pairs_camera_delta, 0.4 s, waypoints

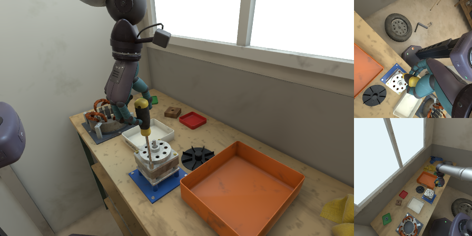R -88 -14 499, 31 54 78, -59 75 -29, 32, tips 16 24 124, 24 70 125, 6 71 125, -10 41 58, -22 41 53. Base. Camera 1360, -5 -86 -51

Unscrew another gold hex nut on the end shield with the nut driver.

position x=+3 y=+0 z=+0 rotation rx=-3.3 ry=-57.5 rz=-35.1 grip=-14 thumb thumb_x=-1 thumb_y=+14 thumb_z=-3 index index_x=-1 index_y=-9 index_z=-2 middle middle_x=+0 middle_y=-9 middle_z=-3 ring ring_x=+0 ring_y=+1 ring_z=-2 little little_x=+0 little_y=+1 little_z=-1
